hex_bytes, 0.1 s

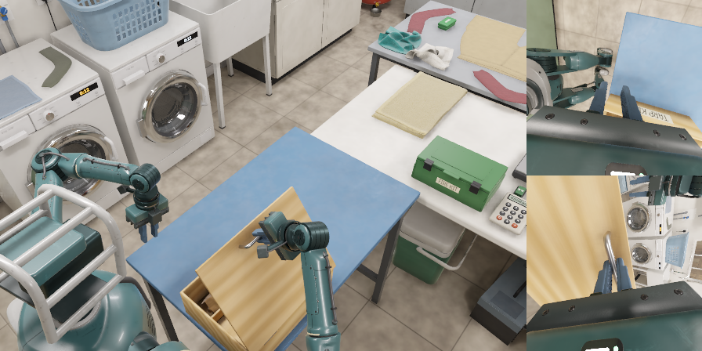R -43 941 705, -57 65 51, -48 -76 44, 10. L -367 1060 804, -14 98 -15, 67 20 71, 25. Base. Camera 2084, -3 72 70, 100 4 0

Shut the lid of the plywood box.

80581F8A089E7FE7FDF01800800800800800800C5F800800800
